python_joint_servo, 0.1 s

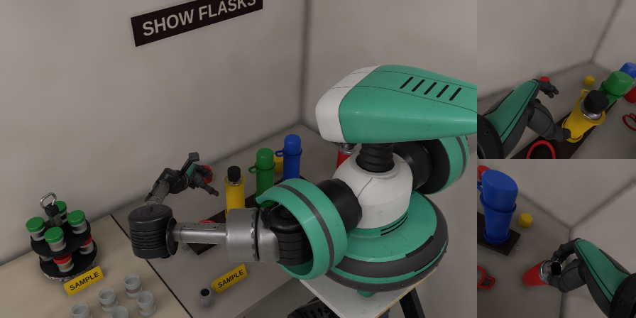R joints 84 98 -98 122 58 -48 44, 408 -413 182, -1 0 -100, 99 -14 0, 26, tips 15 26 124, 24 66 125, 6 68 125, -10 40 62, -21 39 56. L joints 82 47 -104 83 139 -26 -6, 540 76 170, -24 -66 -71, -94 34 0, 80, tips 15 1 124, 24 -94 126, 6 -94 126, -10 -40 66, -22 -39 59. Torso joints 383. Base. Camera -445 666 1116, 65 -47 -60, -60 -80 -3
right.servo_j([1.467, 1.719, -1.708, 2.122, 1.004, -0.831, 0.769])
right.gripper.move(0.026)
right.move_thumb(0.015, 0.026, 0.124)
right.move_index(0.024, 0.066, 0.125)
right.move_middle(0.006, 0.068, 0.125)
right.move_ring(-0.010, 0.040, 0.062)
right.move_little(-0.021, 0.039, 0.056)
left.servo_j([1.436, 0.818, -1.817, 1.451, 2.434, -0.454, -0.107])
left.gripper.move(0.080)
left.move_thumb(0.015, 0.001, 0.124)
left.move_index(0.024, -0.094, 0.126)
left.move_middle(0.006, -0.094, 0.126)
left.move_ring(-0.010, -0.040, 0.066)
left.move_little(-0.022, -0.039, 0.059)
torso.move(0.383)
base.move(0.000, 0.000, 0.000)

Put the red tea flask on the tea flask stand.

right.servo_j([1.467, 1.720, -1.709, 2.123, 1.003, -0.830, 0.769])
right.gripper.move(0.011)
right.move_thumb(0.017, 0.046, 0.119)
right.move_index(0.023, 0.057, 0.123)
right.move_middle(0.006, 0.058, 0.122)
right.move_ring(-0.010, 0.040, 0.060)
right.move_little(-0.020, 0.040, 0.054)
left.servo_j([1.455, 0.825, -1.822, 1.463, 2.427, -0.459, -0.088])
left.move_thumb(0.015, 0.000, 0.125)
left.move_middle(0.007, -0.094, 0.126)
left.move_little(-0.021, -0.039, 0.058)
